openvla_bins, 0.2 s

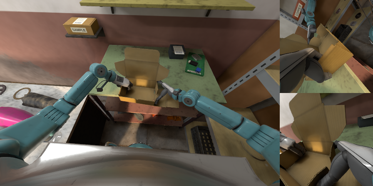R 84 -4 603, -83 33 44, 0 -81 59, 96, tips 16 -37 106, 21 130 107, 4 131 108. L -98 -33 637, 0 31 95, -100 -4 2, 15, tips 10 -30 124, 21 -59 123, 4 -61 123. Base. Head 4 57. Camera 1339, 0 -54 -84

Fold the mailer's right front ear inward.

130 123 131 127 123 121 255 128 129 129 128 128 128 128 128 128 128 128 128 128 128 128 0 128 128 128 128 128 128 128 128 128 128 128 128 128 128
